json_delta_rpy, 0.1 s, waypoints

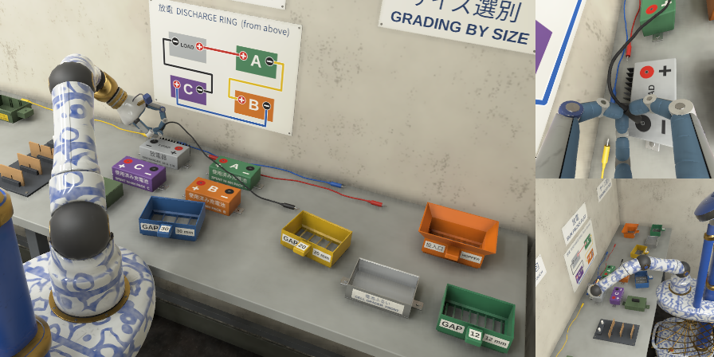R 638 182 920, 40 -61 -69, -70 28 -66, 7, tips 0 -11 130, 15 7 132, -6 -1 131. Base. Camera -572 -617 1690, 79 30 -54, 39 -92 6

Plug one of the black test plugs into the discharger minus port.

{"arm": {"position": {"x": -10.9, "y": 13.4, "z": 2.8}, "rotation": {"roll": 2.7, "pitch": -3.1, "yaw": -0.1}, "grip": 0.00, "thumb": {"thumb_x": 0.0, "thumb_y": 8.7, "thumb_z": -6.3}, "index": {"index_x": -16.3, "index_y": -7.9, "index_z": -10.4}, "middle": {"middle_x": 17.3, "middle_y": -3.3, "middle_z": -16.4}}, "base": {"forward": 0.4, "left": -0.7, "turn_left": 0.0}}
